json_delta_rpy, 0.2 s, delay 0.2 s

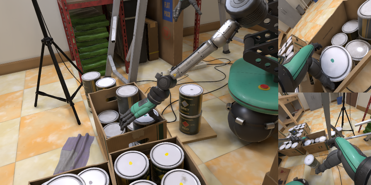R 465 -12 542, -33 68 -65, 93 37 -8, 96, tips 15 -12 123, 21 106 124, 4 106 125, -13 107 122, -28 104 102. L 532 505 224, 0 0 -100, -91 -42 0, 96, tips 14 29 113, 21 -122 114, 4 -122 115, -13 -123 111, -29 -119 90. Camera 235 1125 791, 37 -77 -52, -92 -39 -8

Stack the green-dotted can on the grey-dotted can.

{"right": {"position": {"x": 0.1, "y": -0.5, "z": 0.0}}, "left": {"position": {"x": 11.1, "y": -4.5, "z": -0.3}}}
